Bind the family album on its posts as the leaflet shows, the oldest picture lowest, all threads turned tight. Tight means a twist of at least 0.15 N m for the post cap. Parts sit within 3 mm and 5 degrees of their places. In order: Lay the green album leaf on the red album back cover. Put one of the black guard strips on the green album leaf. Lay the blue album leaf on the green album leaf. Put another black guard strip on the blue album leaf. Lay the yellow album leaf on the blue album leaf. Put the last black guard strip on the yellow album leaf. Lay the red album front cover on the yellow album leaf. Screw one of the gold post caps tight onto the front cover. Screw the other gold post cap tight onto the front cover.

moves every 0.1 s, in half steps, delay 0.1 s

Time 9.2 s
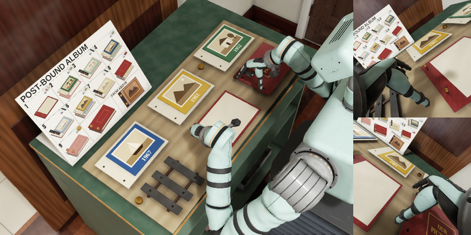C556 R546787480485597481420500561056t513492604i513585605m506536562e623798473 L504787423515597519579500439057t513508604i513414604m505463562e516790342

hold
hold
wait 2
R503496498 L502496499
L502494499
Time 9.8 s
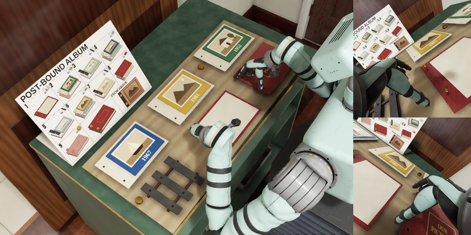C556 R546787480485597481420500561056t513492604i513585605m506536562e623798473 L504787423515597519579500439057t513508604i513414604m505463562e516790341

R502496499
hold
hold
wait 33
R504496515 L504498515
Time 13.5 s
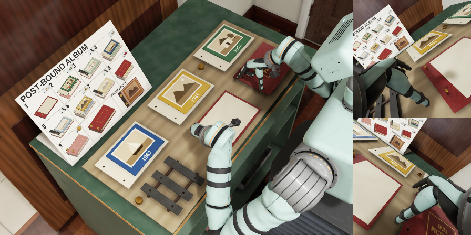C556 R547787480485597481420500561056t513492604i513585605m506536562e623798473 L504787423515597519579500439057t513508604i513414604m505463562e516790342

R503496533 L505498536
R503498559 L508496565
R503500582 L510496588
R504498596 L511498603
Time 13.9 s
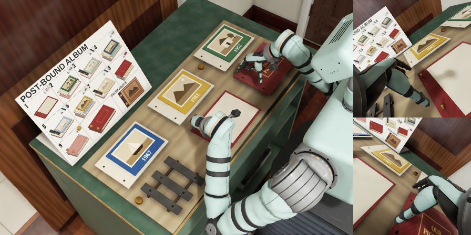C556 R547787490486597481420500560056t513492604i513585605m506536562e624796477 L504787434515597519580499439057t513508604i513414604m505463562e515789350

R505498598e504482538 L511498605
R505498598e499482534 L512496607
R505498598e496480534 L512496607
R505500598e493478533 L512500607
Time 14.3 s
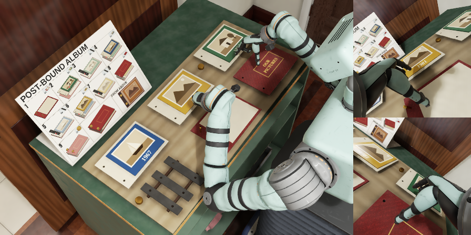C556 R547787512486597480420501560056t513492604i513585605m506536562e625792486 L506787458515597518579499439057t513508604i513414604m505463562e513786371

R502502597e490476533 L512502607e481446573
R502506597e486474531 L511504605e464424568
R504508596e483472531 L510506604e470416569
R504508596e480470533 L507508603e499428577
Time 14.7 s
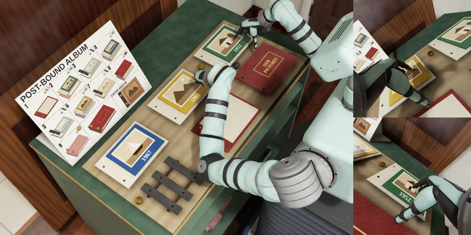C556 R547789534485597480420501560056t513492604i513585605m506536562e623787493 L508789482515597518579499439057t513508604i513414604m505463562e510774388

R502508594503500500500e476466534 L507508603e527442580
R503508592e474464535 L510506601e544444582
R502508584e473462534 L510506591e551440579
R502504562 L507504568e544444560
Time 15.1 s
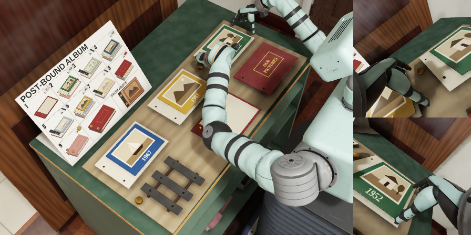C556 R547791556485597480420501560056t513492604i513585605m506536562e619779501 L510792506515597517579499439057t513508604i513414604m505463562e514759407

R501500537 L503500543e532452541
R499498516 L502496519e517472522
hold
hold
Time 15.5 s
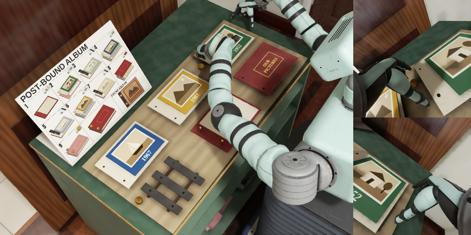C556 R548793564485597480420500560056t513492604i513585605m506536562e616774505 L511792514515597518579499439057t513508604i513414604m505463562e521750416

R500496497
hold
hold
hold
hold
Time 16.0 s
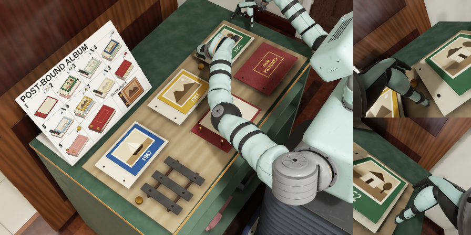C556 R548793564485597481420500560056t513492604i513585605m506536562e616774505 L510792514515597519580500439057t513508604i513414604m505463562e521750416

hold
hold
R499494496 L499496493
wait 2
R501496494
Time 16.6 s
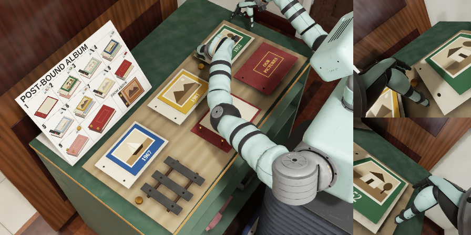C556 R547792564485597481420500560056t513492604i513585605m506536562e616774505 L510792514515597519580500439057t513508604i513414604m505463562e520750416

hold
R500496497
hold
hold
R501506494 L502506496
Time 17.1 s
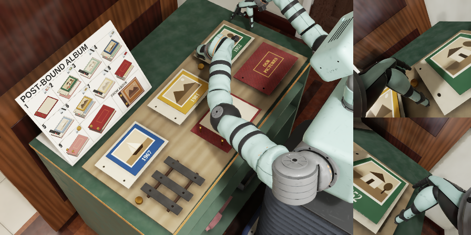C556 R547792563485597481420500560056t513492604i513585605m506536562e616774505 L510792514515597519580500439057t513508604i513414604m505463562e520750416

R499518493 L501518494501500502500e504498502
R498528491 L500526497e504494502
R498530491 L500530497e508494507
R499526493 L500524497e508496507
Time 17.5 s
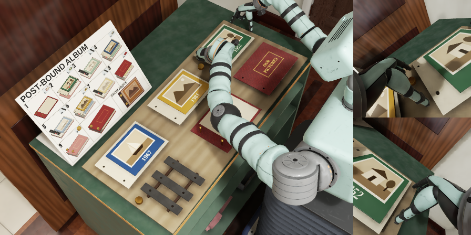C556 R547798562485597481420500560056t513492604i513585605m506536562e616776503 L510798514514597519579501439057t513508604i513414604m505463562e521750416

R499516493 L500514497e508496507
L502506496e508498504
R500498497
hold
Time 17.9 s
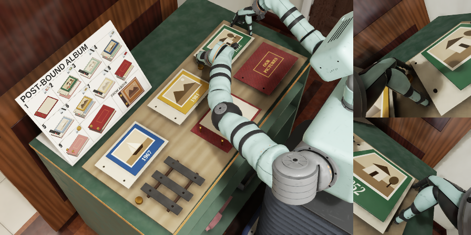C556 R547801562485597481420500560056t513492604i513585605m506536562e616778502 L510801514514597519580500439057t513508604i513414604m505463562e521750416

hold
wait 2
R498496494 L503496498
R495496491 L506496501
R496496488 L508494504e513484513
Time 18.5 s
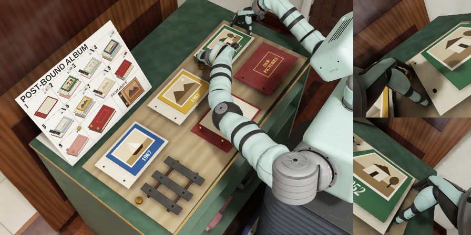C556 R546801562485597481420500560056t513492604i513585605m506536562e616778502 L511801515514597519580500439057t513508604i513414604m505463562e522749417

R496494488 L506494505e514482515
R497492492 L504494502e513488510
R497488492i500502499 L504488499e505488506
R498474494i501503499 L505472496e495480504
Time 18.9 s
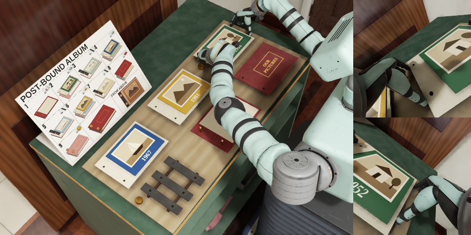C556 R546801560486597481420500560056t511492604i512585605m506536562e616778501 L511801516514597519580500439057t510508604i512414604m505463562e523747419

R498458494t502499500 L504458495t503500500e488472501
R499454496t503499500i502504499 L504456495t504500500e488470501
R499462496i503504499 L502462496t505500500e492476503
R499478496t504499500 L503476498i502500500
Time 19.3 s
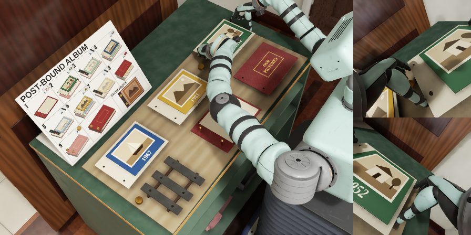C556 R546794560485597481420500560056t511492604i511586605m506536562e616776503 L512794516514597519580501440057t511508604i512414604m505463562e520741418

R499490496
Rt504499500i503502499 Lt505500500i502501500
R498494494t504499500 Li503503501
Lt506500500i503504501
Rt505499500 Lt506499501i503505502
Ri503504499 Li503506502
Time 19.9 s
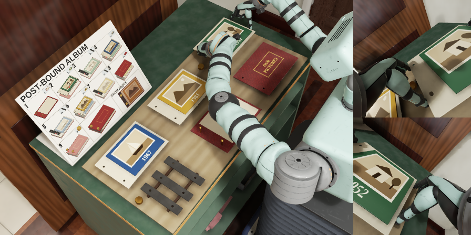C556 R546792560486597481420500561056t511492604i512585605m506536562e615776503 L511792516514597519580501439057t512509603i512416604m505463562e519740418

Lt506498500i503506502
Lt506497500i503507502
Rt506500500i504504499 Lt505496500
L505496496502500499500t506496501i502507502
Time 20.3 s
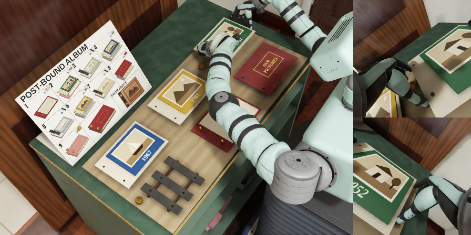C556 R546792560486597481420500560057t511492604i512587605m506536562e615776503 L511792516514597519580501440056t513510603i513419606m505463562e519740418

R497494490 L505496494t506496501i502506501
R497492480t506499500 L505494484
R495490464i503501500 L504492469t505496501
R493488439 L501488446i502502500
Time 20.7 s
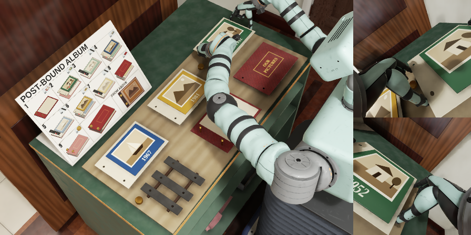C556 R546792559486597481420500560057t512493604i513588604m506536562e616776503 L511792515514597520580501440052t513507603i513423607m505463562e517740417

R493486419t507498500 L500488424
R492488408 L501490410
R491492401i502500500e506534462 L500492406e437502432
R491494398e504534459 L501496403
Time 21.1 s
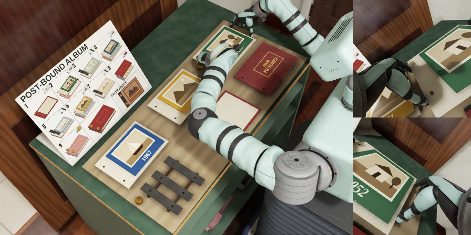C556 R545790544486597482420500561057t512492604i514588604m506536562e620783497 L511790500514597521580502440052t513507603i513422606m505463562e502742404

R492496395e505530461 L500498402
R492496395t507498499e502528460 L498498400
R492496395 L498496400i501503501
R492496395 L500498402t505497500
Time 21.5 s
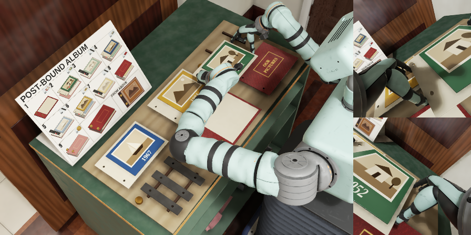C556 R544790523485597482420499561057t513492604i513587604m506536562e622790488 L510790478514597521580502440052t513507603i513422606m505463562e490742387

R492496395i501501500 L500498402i501504501
R492496395t506499500 L498498403
R492496395e483520452 L498498403499500498500
R493496397t506500500 L498498403t506499500i502503500
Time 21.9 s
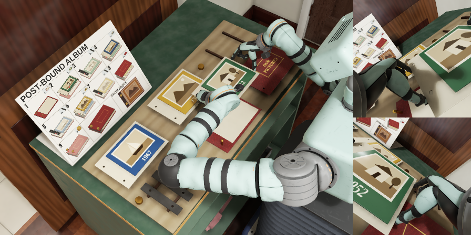C556 R543790501485597482420499561058t513491603i513587605m506536562e622795480 L509790456514597521580501440050t513505603i513423606m505463562e484742369

R494496401t507501500 L499498407
R495500415e495504484 L500500422i502502500e496484430
R496502432t507502500e502500499 L502502438
R498506451t507503500e498502491 L502504458i502502501
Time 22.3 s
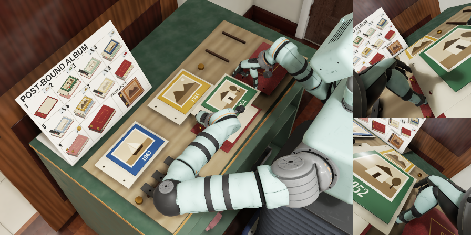C556 R542790481485597482420499561057t513492603i513587605m506536562e621798471 L508791436514597521580501440049t513505603i513423606m505463562e482740350

R497506464497500500500t507503500e497504487 L504506472t505499500
R497504477 L504504482
R498502484t509501500 L504502489
hold
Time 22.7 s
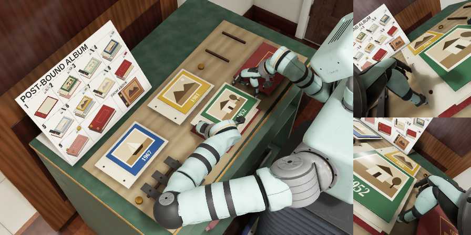C556 R541792474486597481420500560054t512495603i513588604m506536562e621799469 L508792429515597520580501440049t513505603i513422606m505463562e482739342

Rt508501501
Rt508501500i502499500
Ri502499501
Li502502500
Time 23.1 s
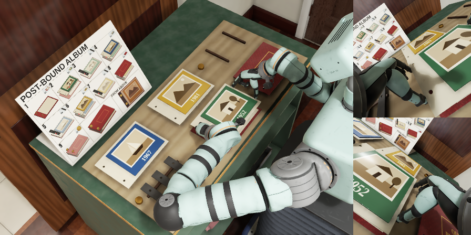C556 R541792473486597481420500560055t513494603i513587604m506536562e621799469 L508793428515597520580500440049t513504603i513422606m505463562e482739341

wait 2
R502504496500500503500t508501501i502498501 L506500505500500503500
R503512498500502503500 L508504507
R503510498500502503500 L508506504500502503500i502503501
R502506496t508501500 L507504502
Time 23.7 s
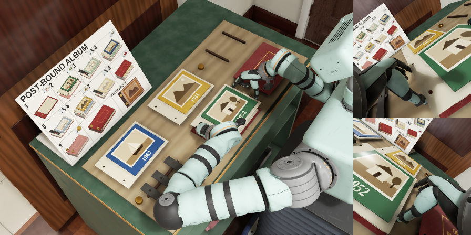C556 R542794473485597481421499561055t513494604i513587605m506536562e624799469 L508794428513597519580501440049t513504603i513422606m505463562e482740343

R499502493 L506500501
R501500492 L506498498i502504501
R501498494t507502500 L508498501
R502498499 L506498505
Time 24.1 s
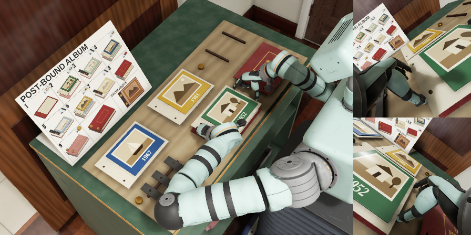C556 R542795473484597481421499561054t513494604i513586605m506536562e626799469 L508795428513597519579501439049t513504603i513422606m505463562e483741342

R498498501t506501500 L503498508
R496498501 L501498507i502503500
R493498498t505501500 L501496504t504499500i502502500
R494498495 L500496500t505499500
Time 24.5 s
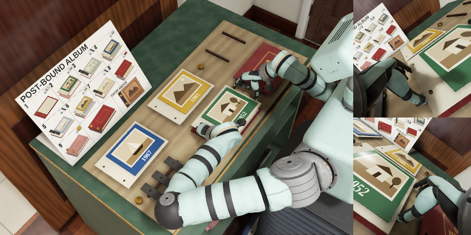C556 R542795474484597481421499561054t513495604i513587605m506536562e626799470 L508795429513597519579501439049t513504603i513423607m505463562e483741343

R498498491498500501500t505501500 L503498498
R501498489 L508498497
R502500493t505501500 L509500498
R502502496t505501500i502499500 L508502501
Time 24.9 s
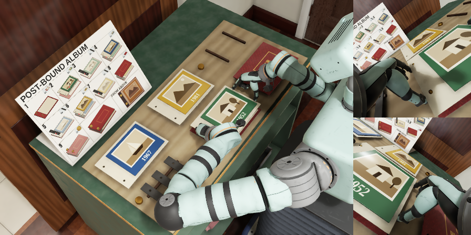C556 R542795473484597481421499561053t512496603i513587605m506536562e626799469 L508795428513597519579501439049t513504603i513422606m505463562e483741342

R503502498 L508502504
R502500499 L506500505i503503501
R499498498 L504498505
R498498497 Li502504501
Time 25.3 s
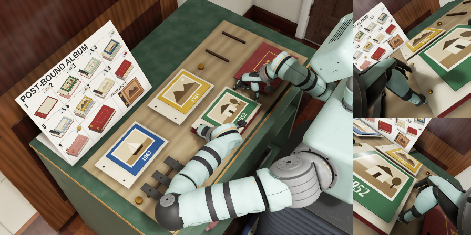C556 R542796473484597481421499561052t512496603i513585605m506536562e627799470 L508796429513597519579501439049t513504603i513422606m505463562e483742343

R496500495i502501500 L502498503i502504501
Rt505501500 L501498502
R501500494i502502499 L504500502i502503501
R501502494 L507500502
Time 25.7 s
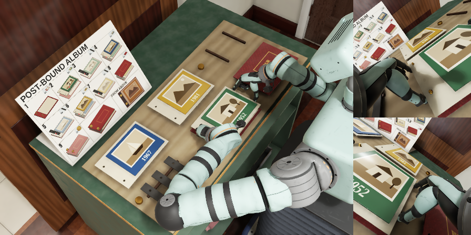C556 R542797473484597481421499561053t512496603i512586605m506536562e627799470 L508797429513597519580501439049t513504603i513423607m505463562e483742343

Li502502500
Ri503501500 Li502502500
Li502501500
hold
hold
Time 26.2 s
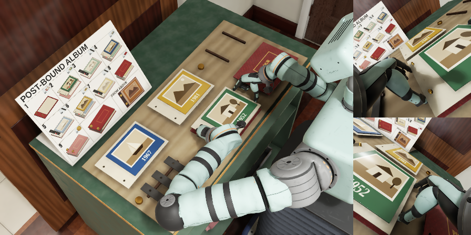C556 R542797473484597481421499561053t512496603i512587605m506536562e627799470 L508797429513597519580501439049t513504603i513422606m505463562e483743343

R499504496 L504504502
R499512496 L504512502
R502514496 L504512499
R503510498 L503510498
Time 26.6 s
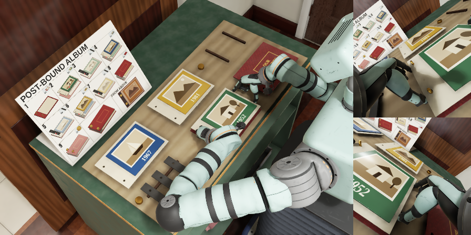C556 R542800473484597481421499561053t512496603i513587605m506536562e629799470 L508799429513597519579501439049t513504603i513422606m505463562e483744342

R505504504 L500504497
R508496507 L498496494
R509484508 L495484491
R509470511i499501499 L493470488i499498500
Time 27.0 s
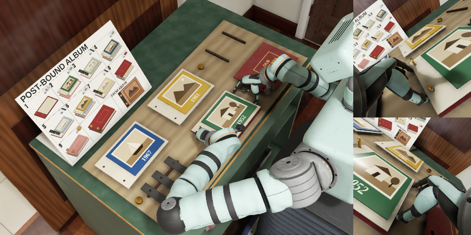C556 R543800474484597480421499561052t516496603i515586605m506536562e631799470 L507800427513597519579501439048t517504603i515423607m505463562e484744341

R510456513t498498501 L491456485t497502501i498492498
R512446516502500499500t497497501i498501499 L489446483502498499500t496504501i498491498
R513448517500498497500t497497501 L489452483500498497500i499493498e497452477
R512458516t498497500 L491462485t498502500
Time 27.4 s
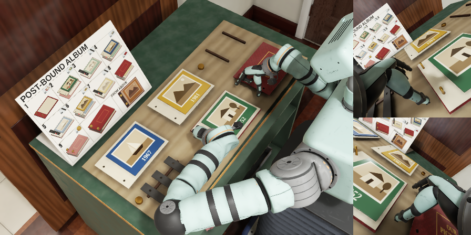C556 R545791478484597481420499561053t514494604i514584606m506536562e626799472 L505791424513597520580501440055t514507604i513416605m505463562e483737336

R507476509 L495478491
L502490496
L502496499
hold
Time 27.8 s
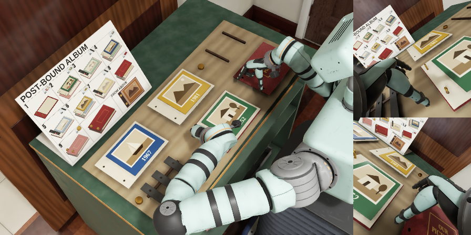C556 R546787479485597480420500560055t513492604i513583606m506536562e623797474 L504787422514597520580501440057t513508604i513414604m505463562e483732334

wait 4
R504498502 L504498502
L502498503
hold
hold
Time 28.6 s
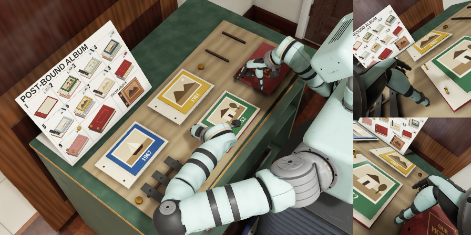C556 R546787480485597480420500560056t513492604i513583606m506536562e623797474 L504787423514597520580501440057t513508604i513414604m505463562e483732334

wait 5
L499498496500508500500t500496500i500506501
L495498491500518503500t500490500i500512501
L491498485499532506500t499487500i499515501
L486498478499544508500t499488500i499512500
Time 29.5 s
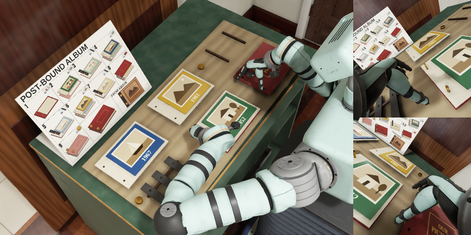C556 R546787480485597480420500560056t513492604i513583606m506536562e623797474 L503787422514597519576501435050t513504605i513419605m505463562e484731332

L483498475499552508500t500492500i500501500
L483500475499554508500t501488499i501511499m500500499
R503498500 L482500476499556508500t500498500i500502500m500501500
L483500475497556510500t500497500i500504500
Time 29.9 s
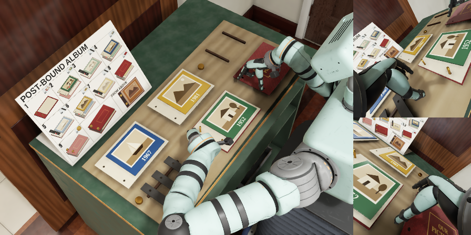C556 R546787479485597480420500560056t513492604i513583606m506536562e623797474 L499788417514598512546504411032t513491604i513430605m505463562e487724322

L483498475499556511500
L482498476499556508500
L480498475499554508500m500499500
L483500475499556511500
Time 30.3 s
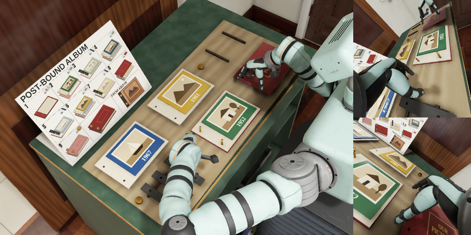C556 R547787480485597480420500560056t513492604i513583606m506536562e623797474 L495788411510599506505505400027t513488604i513434605m505464562e489716319

L483500475499558511500
L484498477499556508500
L487500477499552508500
L490504480499546508500
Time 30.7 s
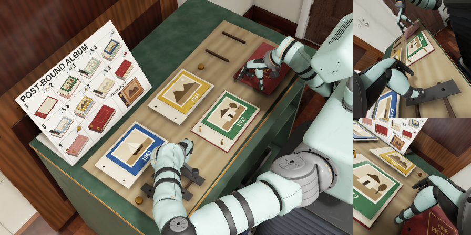C556 R546787480485597480420500560056t513492604i513583606m506536562e623798474 L490789405504600502464503407027t513488604i513434605m505463562e490717318

L492508486499534506500
L495510491498520504500
L499510496
L502508499498502501500
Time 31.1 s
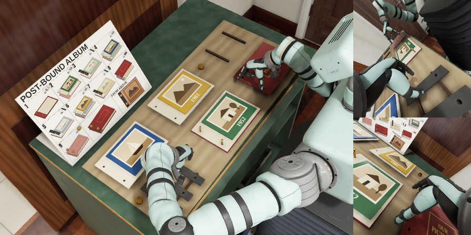C556 R546787480485597480420500560056t513492604i513583606m506536562e623798474 L488791402500600501440501420027t513488604i513434605m505463562e489720319

hold
L503498500500500500500
hold
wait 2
L502508499
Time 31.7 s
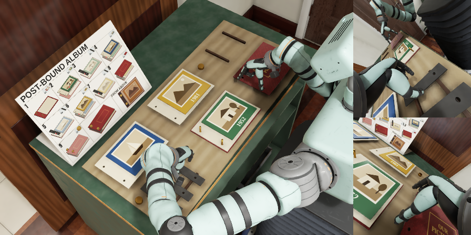C556 R546787480485597480420500560056t513492604i513583606m506536562e623798474 L488792402500600501440500420027t513488604i513434605m505463562e488721320

L500520500e495508509
L498526501e492510516
L498524501e494514512
L502518499
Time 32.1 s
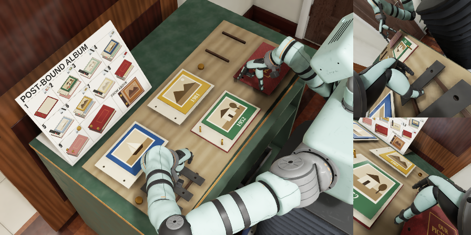C556 R546787479485597480420500560056t513492604i513583606m506536562e623798474 L487797402500600500440500420027t513488604i513434605m505463562e487722321

L503512498
L503504500
L503500500
hold
